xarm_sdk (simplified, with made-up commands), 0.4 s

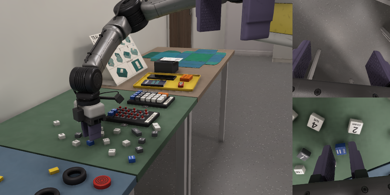R 521 -293 796, 0 0 -100, -33 94 0, 26. L 402 200 1155, 0 0 -100, 0 -100 0, 94. Camera 677 563 1207, -35 -88 -33, -92 38 -4
right.set_servo_cartesian([521.3, -293.0, 796.0, -179.9, -0.1, -160.9])
right.set_gripper_position(233)
left.set_servo_cartesian([401.9, 199.9, 1155.0, -180.0, 0.0, 0.0])
left.set_gripper_position(850)

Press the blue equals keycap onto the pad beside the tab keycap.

right.set_servo_cartesian([521.7, -293.9, 790.2, -179.9, 0.1, -160.8])
left.set_servo_cartesian([401.7, 199.6, 1154.5, -180.0, 0.0, 0.0])
